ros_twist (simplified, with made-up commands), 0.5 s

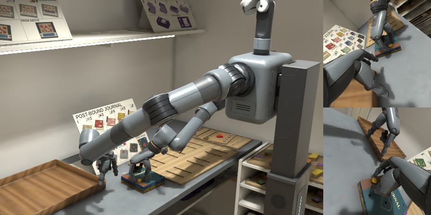R 436 267 53, -1 4 -100, 80 59 1, 14, tips 17 25 123, 25 68 125, 6 43 71, -13 40 64. L 496 400 89, 0 1 -100, -25 97 0, 65, tips 17 9 123, 29 -101 125, 6 -44 75, -13 -40 66. Base. Camera -516 1480 806, 55 -79 -27, -82 -58 3

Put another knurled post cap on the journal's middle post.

right_twist: {linear: {x: 0.001, y: -0.021, z: 0.037}, angular: {x: 0.00, y: 0.00, z: -0.07}}
right_gripper: {position: 0.014}
right_thumb: {thumb_x: 0.000, thumb_y: 0.000, thumb_z: 0.000}
right_index: {index_x: 0.000, index_y: 0.000, index_z: 0.000}
right_middle: {middle_x: 0.000, middle_y: 0.000, middle_z: 0.002}
right_ring: {ring_x: 0.000, ring_y: 0.000, ring_z: 0.002}
left_twist: {linear: {x: 0.000, y: 0.000, z: 0.000}, angular: {x: 0.00, y: 0.00, z: 0.00}}
left_gripper: {position: 0.065}
left_thumb: {thumb_x: 0.000, thumb_y: 0.000, thumb_z: 0.000}
left_index: {index_x: 0.000, index_y: 0.000, index_z: 0.000}
left_middle: {middle_x: 0.000, middle_y: 0.000, middle_z: 0.000}
left_ring: {ring_x: 0.000, ring_y: 0.000, ring_z: 0.000}
cmd_vel: {linear: {x: 0.000, y: 0.000}, angular: {z: 0.000}}
